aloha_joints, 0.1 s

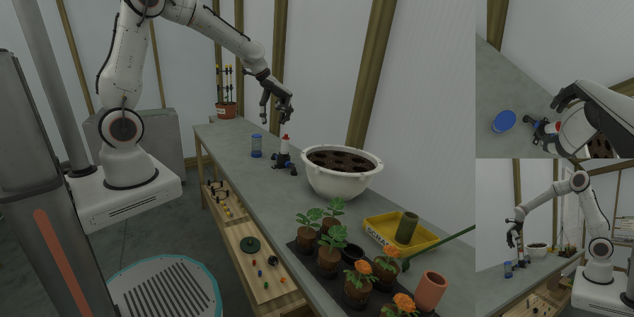R joints 4 15 100 -31 43 15, 675 -78 209, -13 -6 -99, 94 -33 -10, 68, tips 21 22 176, 34 111 178, 9 111 178, -14 57 91, -31 56 82. Torso joints 500. Base. Camera -79 -722 455, 59 70 -41, 76 -65 -2
[0.077, 0.257, 1.752, -0.547, 0.753, 0.261, 0.50, 0.021, 0.022, 0.176, 0.034, 0.111, 0.178, 0.009, 0.111, 0.178, -0.014, 0.057, 0.091, -0.031, 0.056, 0.082, 0.500, 0.000, 0.000, 0.000]

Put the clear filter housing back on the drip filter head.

[0.067, 0.283, 1.701, -0.373, 0.803, -0.074, 0.50, 0.021, 0.022, 0.176, 0.033, 0.110, 0.178, 0.009, 0.111, 0.178, -0.014, 0.057, 0.093, -0.030, 0.056, 0.084, 0.500, 0.000, 0.000, 0.000]
